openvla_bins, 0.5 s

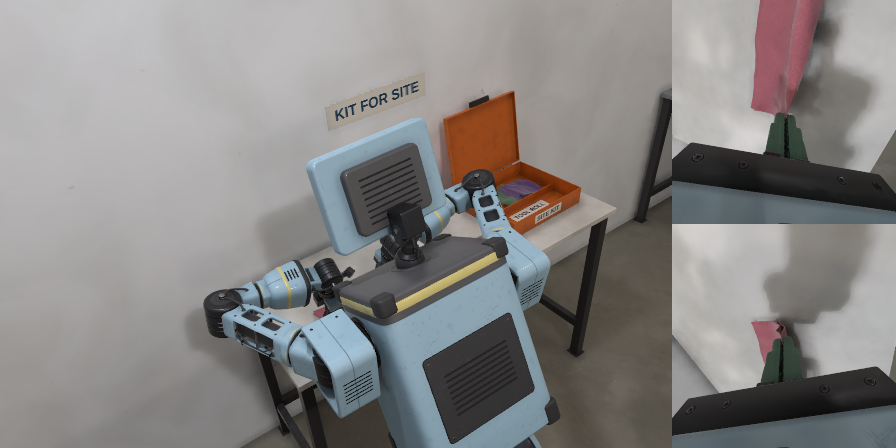R 161 190 1711, -7 65 76, 49 68 -54, 2. L -21 267 1642, 1 60 80, 47 70 -53, 3. Base. Camera 1213, -13 -82 -56

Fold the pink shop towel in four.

144 160 121 138 124 133 0 143 159 122 139 124 131 13 128 128 128
